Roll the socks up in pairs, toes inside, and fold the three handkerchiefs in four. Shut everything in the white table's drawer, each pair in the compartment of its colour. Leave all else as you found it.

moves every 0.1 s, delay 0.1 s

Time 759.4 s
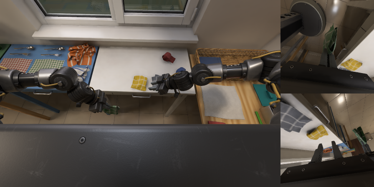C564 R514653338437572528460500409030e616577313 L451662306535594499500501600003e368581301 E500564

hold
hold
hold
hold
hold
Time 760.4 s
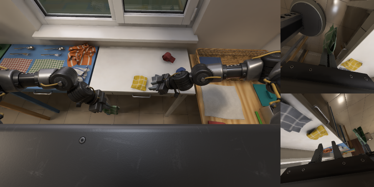C564 R514653339437572528460500409030e616577314 L451662307535594499500501600003e368581301 E500564

R503510487509498497503
R504515480513497496500
R504517478515496496504
R503519478516496496500
R503520481517497496500
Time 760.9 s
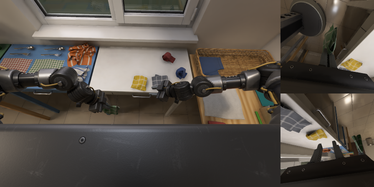C564 R515659331439570537464517408034e618586307 L451662307535594499500501600003e368581301 E500564

R502520486517497496500
R502520491517496495500e496531476
R501520496517496494503e492527482
R501520499516496493500
R499519501516496492500
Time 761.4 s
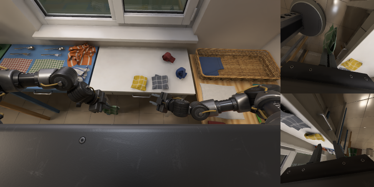C564 R516670325442562553474547416037e617603294 L451662307535594500500501600003e368581302 E500564

R498519501516496492500
R497519501515495492500
R497520501515495492500
R496520501515496492500
R495521501515496492503
